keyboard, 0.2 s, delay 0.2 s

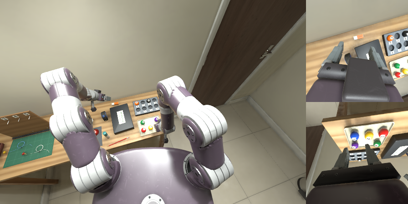R 45 804 352, -16 88 44, -93 1 -35, 50. L -372 733 541, 10 85 52, 98 0 -18, 80. Base. Camera 920, 0 82 57, 100 0 0

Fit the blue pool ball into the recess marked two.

-
